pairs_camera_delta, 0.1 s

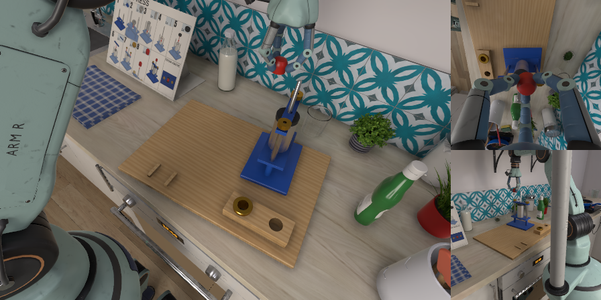R 119 -191 517, -5 64 77, 82 -41 39, 27, tips 0 -20 145, 20 11 146, -19 10 146. Base. Camera 590, 5 -64 -77

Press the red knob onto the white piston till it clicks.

position x=+32 y=+10 z=-35 rotation rx=-0.3 ry=-0.3 rz=-0.4 grip=-14 thumb thumb_x=+0 thumb_y=+23 thumb_z=-12 index index_x=-32 index_y=-17 index_z=-22 middle middle_x=+33 middle_y=-15 middle_z=-22 | base forward=+0 left=+0 turn_left=+0.0
